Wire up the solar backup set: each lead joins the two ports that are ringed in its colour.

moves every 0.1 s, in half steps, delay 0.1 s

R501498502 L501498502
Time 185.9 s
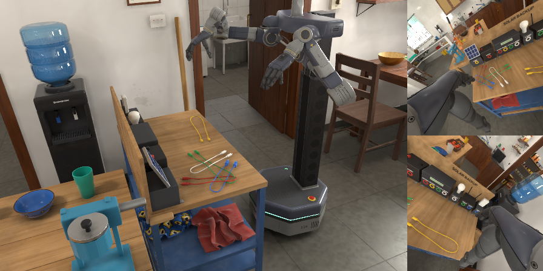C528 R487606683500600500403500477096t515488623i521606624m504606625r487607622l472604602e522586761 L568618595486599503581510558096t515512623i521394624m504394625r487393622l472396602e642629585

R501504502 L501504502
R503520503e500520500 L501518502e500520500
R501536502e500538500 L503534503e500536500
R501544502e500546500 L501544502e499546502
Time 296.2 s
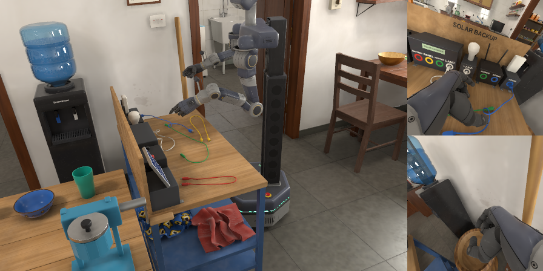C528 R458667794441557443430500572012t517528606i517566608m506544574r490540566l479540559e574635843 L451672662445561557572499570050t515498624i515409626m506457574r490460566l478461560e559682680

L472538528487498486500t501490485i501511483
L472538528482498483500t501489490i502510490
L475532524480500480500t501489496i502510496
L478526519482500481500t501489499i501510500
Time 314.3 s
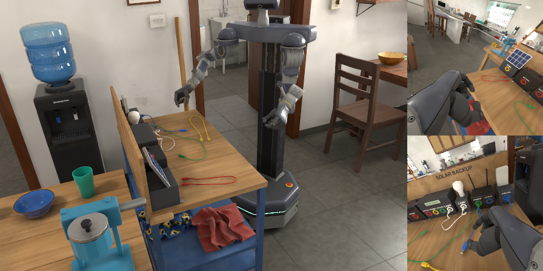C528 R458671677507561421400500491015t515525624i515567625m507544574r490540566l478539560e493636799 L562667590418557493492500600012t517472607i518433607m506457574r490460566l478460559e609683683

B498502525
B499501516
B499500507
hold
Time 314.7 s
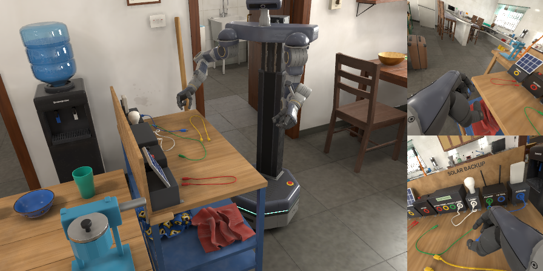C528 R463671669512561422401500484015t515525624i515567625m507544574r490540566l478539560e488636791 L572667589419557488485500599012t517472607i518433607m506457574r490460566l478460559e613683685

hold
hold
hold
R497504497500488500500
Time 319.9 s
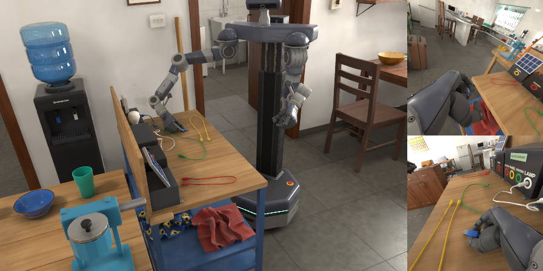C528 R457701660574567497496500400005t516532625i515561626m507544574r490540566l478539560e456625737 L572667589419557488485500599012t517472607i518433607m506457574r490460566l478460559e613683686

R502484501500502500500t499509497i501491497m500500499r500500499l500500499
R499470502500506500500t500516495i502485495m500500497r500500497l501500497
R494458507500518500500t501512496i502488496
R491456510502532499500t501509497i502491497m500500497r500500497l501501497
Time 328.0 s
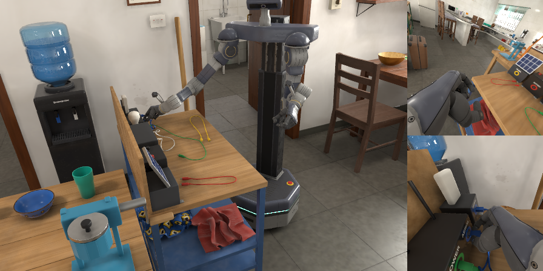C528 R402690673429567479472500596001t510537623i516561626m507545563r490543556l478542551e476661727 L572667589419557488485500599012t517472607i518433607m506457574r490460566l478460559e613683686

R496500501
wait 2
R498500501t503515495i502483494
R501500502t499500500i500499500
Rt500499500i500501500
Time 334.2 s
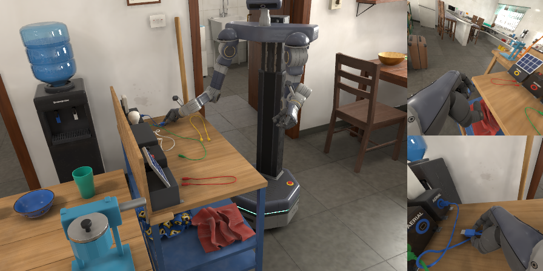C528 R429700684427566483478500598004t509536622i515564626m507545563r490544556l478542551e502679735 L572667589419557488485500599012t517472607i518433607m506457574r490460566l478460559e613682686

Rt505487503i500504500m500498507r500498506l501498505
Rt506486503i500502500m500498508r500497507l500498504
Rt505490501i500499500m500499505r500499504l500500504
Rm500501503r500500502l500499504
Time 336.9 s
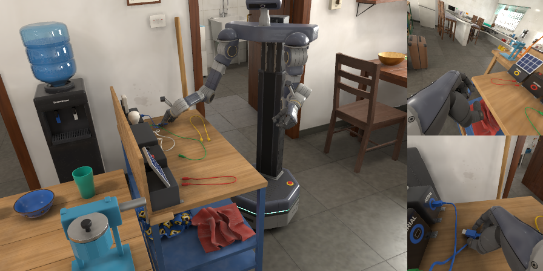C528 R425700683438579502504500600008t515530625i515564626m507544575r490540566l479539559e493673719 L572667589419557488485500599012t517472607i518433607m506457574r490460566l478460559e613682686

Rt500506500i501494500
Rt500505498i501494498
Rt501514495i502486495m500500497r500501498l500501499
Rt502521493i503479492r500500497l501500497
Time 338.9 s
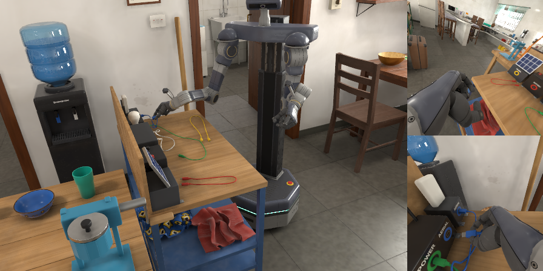C528 R416688679430568480472500596001t511536624i519559627m507545563r490542556l478541551e499677725 L572667589419557488485500599012t517472607i518433607m506457574r490460566l478460559e613683686

R481510493
hold
hold
hold
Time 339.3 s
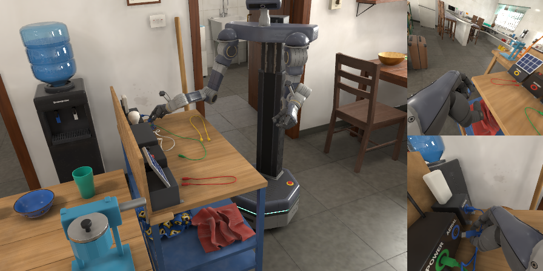C528 R411690677429567477470500595001t511536624i519559627m507545563r490542556l478542551e497676725 L572667589419557488485500599012t517472607i518433607m506457574r490460566l478460559e613683686

R500498500496504499500
R498498499491508496500
R496496499487512493500
R496496499484516492500
R496496499484518492500
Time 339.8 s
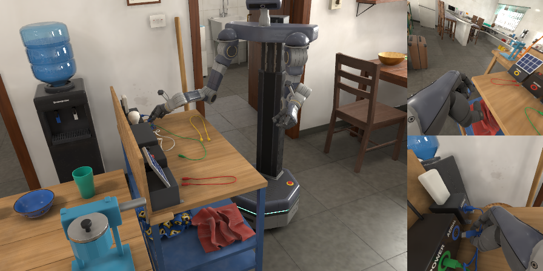C528 R410690676430568477475506597001t511536624i519559627m507545563r490542556l478542551e495675723 L572667589419557488485500599012t517472607i518433607m506457574r490460566l478460559e613683686

R494494498484516492500
R496496499486514492500
R498496499489512493500
R498496499491510496500
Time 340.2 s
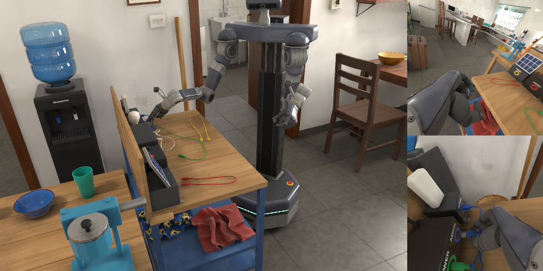C528 R409690676431569478488519597001t511536624i519559627m507545563r490542556l478542551e492672719 L572667589419557488485500599012t517472607i518433607m506457574r490460566l478460559e613683686

R498498499493508496500
hold
hold
hold
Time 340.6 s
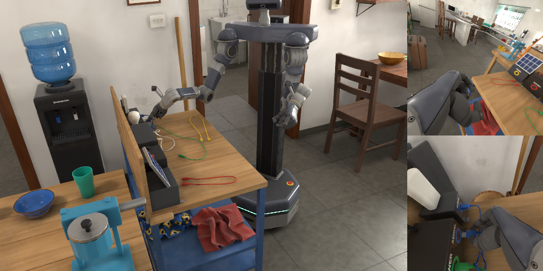C528 R408689675432570478494525597001t511536624i519559627m507545563r490542556l478542551e490671717 L572667589419557488485500599012t517472607i518433607m506457574r490460566l478460559e613683686

R496496499
R490496497
R490498497
R492500498
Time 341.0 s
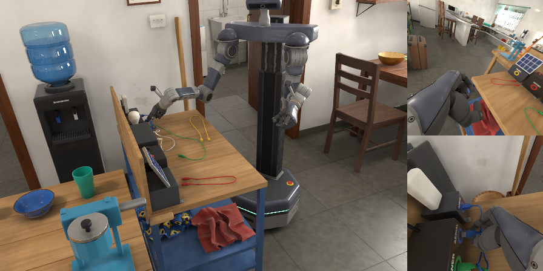C528 R407689675432570478494524597001t511536624i519559627m507545563r490542556l478542551e490670716 L572667589419557488485500599012t517472607i518433607m506457574r490460566l478460559e613683686

R494500498
R498502501
R499504502t507520493r500501500
R499506502
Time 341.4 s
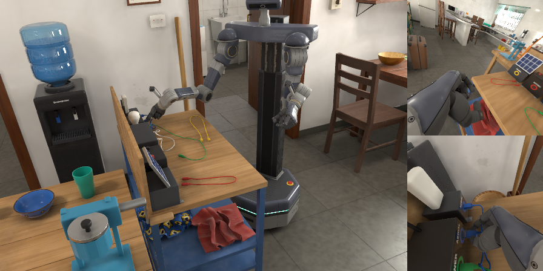C528 R406690675432570478494524597001t511536624i519559627m507545563r490542556l478542551e489670716 L572667589419557488485500599012t517472607i518433607m506457574r490460566l478460559e613683686

R499504502
hold
R498498499
R498496499
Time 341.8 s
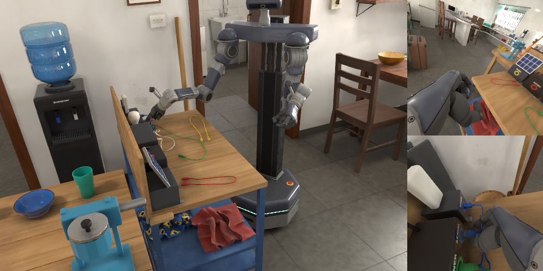C528 R406690675432570478494524597001t511536624i519559627m507545563r490543556l478542551e489670716 L572667589419557488485500599012t517472607i518433607m506457574r490460566l478460559e613683686

R497494497
R497494497
R495496497
R495496497
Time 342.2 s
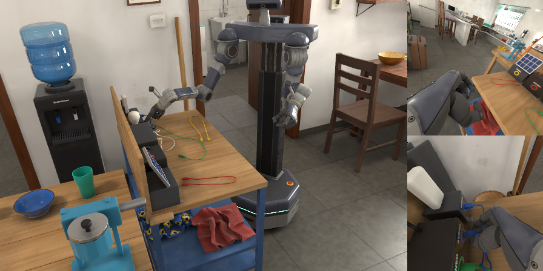C528 R405690674432571479495524597001t511536624i519559627m507545563r490543556l478542551e489669715 L572667589419557488485500599012t517472607i518433607m506457574r490460566l478460559e613683686

hold
hold
hold
R497500495t509530487i503468484
Rt511540479i505458475
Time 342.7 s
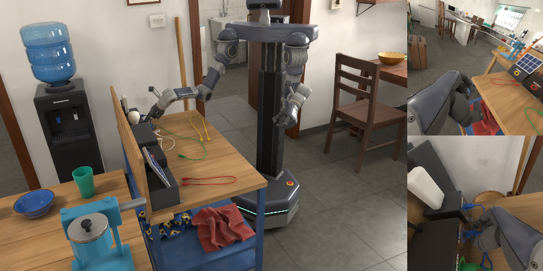C528 R405689674432571479495524597001t511536624i519559627m507545563r490543556l478542551e488669715 L572667589419557488485500599012t517472607i518433607m506457574r490460566l478460559e613683686

Rt511540478i506458474
R497498495t512541478i508458474
R495500495t513540478
R492500492
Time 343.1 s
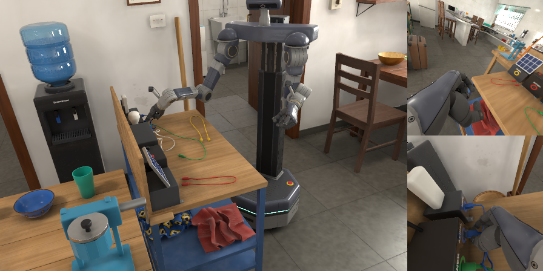C528 R405690674432571479495524597000t509537624i517560627m507545563r490543556l478542551e488669715 L572667589419557488485500599012t517472607i518433607m506457574r490460566l478460559e613683686

R490500489
R488500489t514537480
R487502488498498501500
R485502488
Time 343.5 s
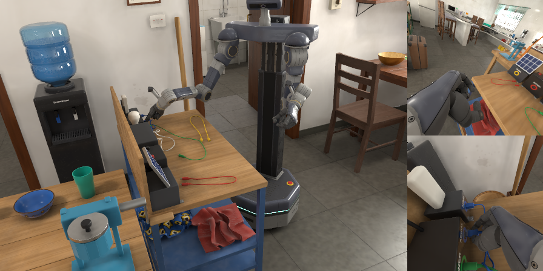C528 R404690674432571480495524597000t508540623i516562627m507545563r490543556l478542551e487668714 L572667589419557488485500599012t517472607i518433607m506457574r490460566l478460559e613683686

R487500488
hold
R487500488
Rt514534481i509454473
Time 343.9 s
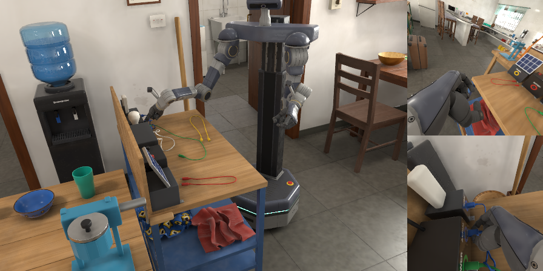C528 R403690673432571480496524597000t508540623i516563627m507545563r490543556l478542551e487667713 L572667589419557488485500599012t517472607i518433607m506457574r490460566l478460559e613683686

Rt512535480
R488500491
Rt513537478i510451470
Rt514539476i511448467
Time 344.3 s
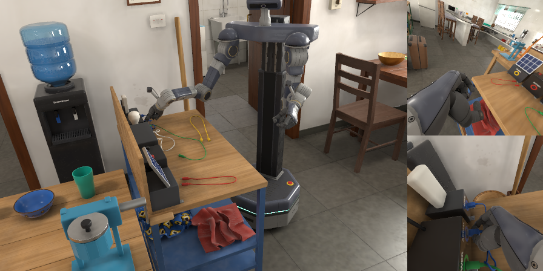C528 R403690673432571480496524597000t507542622i516564627m507545563r490543556l478542551e487667713 L572667589419557488485500599012t517472607i518433607m506457574r490460566l478460559e613683686

Ri511447466
R488500489i511446465
R488500489
R488500489t516534478i512444463
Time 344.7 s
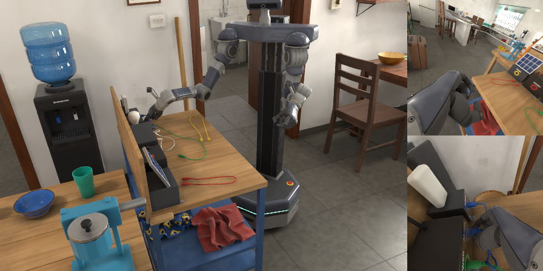C528 R403690672432571480496524597000t505546620i516567627m507545563r490543556l478542551e486667713 L572667589419557488485500599012t517472607i518433607m506457574r490460566l478460559e613683686

R486500490
Rt517532480
hold
hold
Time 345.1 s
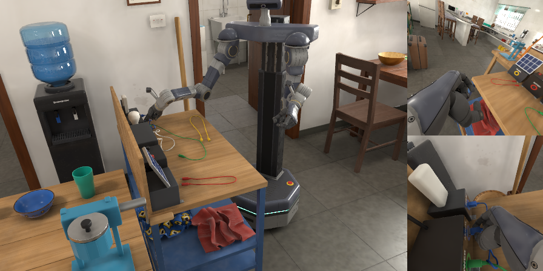C528 R402690672432571480496524597000t505548619i516568626m507545563r490543556l478542551e486666712 L572667589419557488485500599012t517472607i518433607m506457574r490460566l478460559e613683686

R497498497t517525486i510448473
R505498503t516520491i508453479
R509498506t515517493i507456482e504508516
R514498508t513517493i506460484
R520496509i505464485
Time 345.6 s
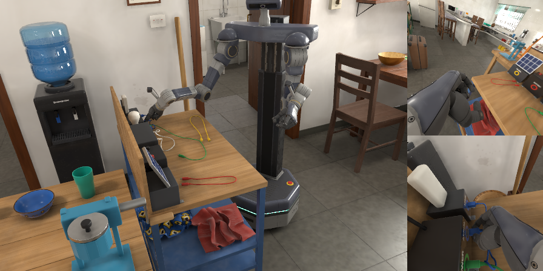C528 R403690673432570479495524597000t507542622i516565627m507545563r490543556l478542551e487667714 L571667589419557488485500599012t517472607i518433607m506457574r490460566l478460559e613683686

R526494511i505470487
R532492512t509526489i504475489
R532490512t509526490i504476490
R532486512t508525490i504476490
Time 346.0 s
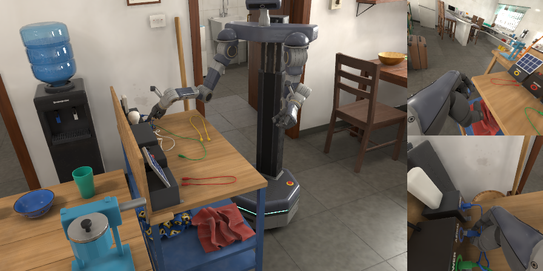C528 R408689675432570478494525597002t510535625i515559626m507545563r490543556l478542551e490670717 L572667589419557488485500599012t517472607i518433607m506457574r490460566l478460559e613682686

R530484512
R526486511
R522488510t507523491
hold
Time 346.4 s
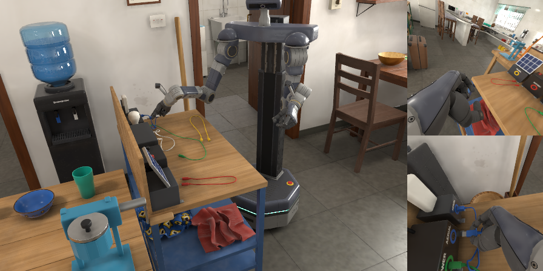C528 R414686677432570478494525597000t510537624i522559627m507545563r490543556l478542551e493673719 L572667589419557488485500599012t517472607i518433607m506457574r490460566l478460559e613682686

hold
R502500501t510521492
hold
R503498503500502500500
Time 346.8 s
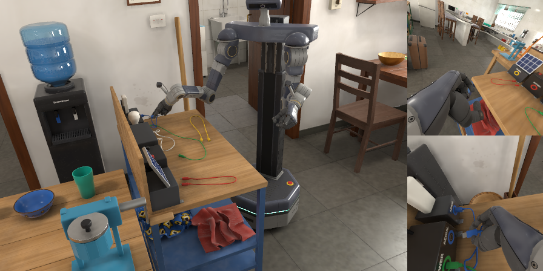C528 R416685678432570478494525597000t509538623i522559627m507545563r490543556l478542551e494673719 L572667589419557488485500599012t517472607i518433607m506457574r490460566l478460559e613682686

R506498510500510500500
R509500515500518500500
R511502521500526500500t511521492
R514502526500532500500e504498478
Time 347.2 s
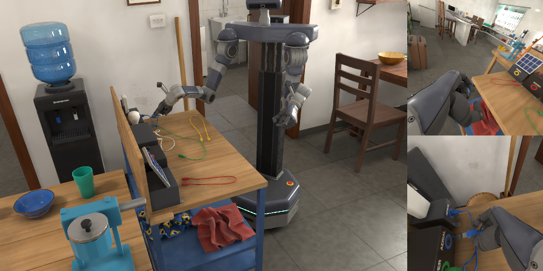C528 R417686680431570485504525597000t509538623i522559627m507545563r490543556l478542551e494673718 L572667589419557488485500599012t517472607i518433607m506457574r490460566l478460559e613682686

R515504529500534500500e510498471
R516504527500534500500t512522492e510496471
R513504528500534500500e507494473
R512508526500534500500e505494472
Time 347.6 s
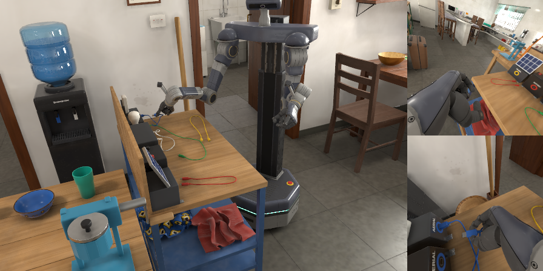C528 R420687687429570503528525593000t510538624i522559627m507545563r490543556l478542551e495672713 L572667589419557488485500599012t517472607i518433607m506457574r490460566l478460559e613683686

R509522519500534500500e506492470
R507536512500532500500e506490469
R503542505500522500500e515492467
R499540502499514502500e531492454
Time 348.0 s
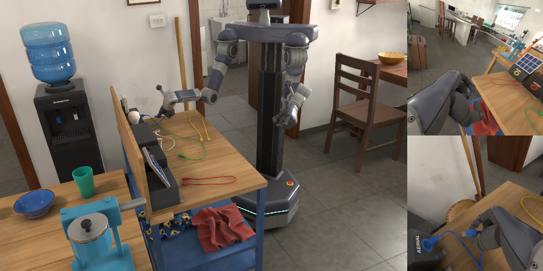C528 R421693691432570520550525583000t512537624i522559627m507545563r490543556l478542551e497671707 L572667589419557488485500599012t517472607i518433607m506457574r490460566l478460559e613683686

R500536500499508502500t511523491e538490450
R504530501500504500500e532490459
R504520501e519494474
Re509498490
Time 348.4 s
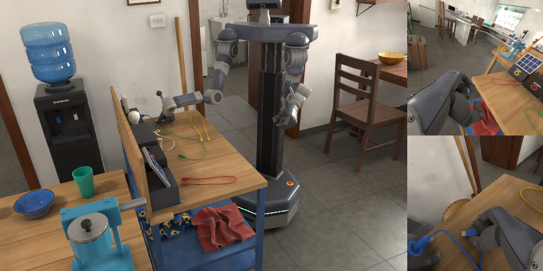C528 R421701691433570524554525580001t513537624i522559627m507545563r490543556l478542551e503669697 L572667589419557488485500599012t517472607i518433607m506457574r490460566l478460559e613682686

R501500502
hold
hold
hold
